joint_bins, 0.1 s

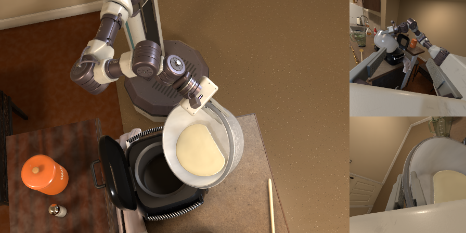R joints 93 76 -58 109 -69 -21 -43, 610 -441 1325, 88 -2 -47, -19 -93 -31, 17. L joints 65 48 -17 131 -49 28 -72, 376 42 1426, -2 -100 -7, -100 2 1, 104. Torso joints 833. Camera 737 -814 2407, -23 26 -94, 83 56 -5

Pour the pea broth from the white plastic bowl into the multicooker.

126 133 130 129 134 128 134 0 128 128 128 128 128 128 128 255 128
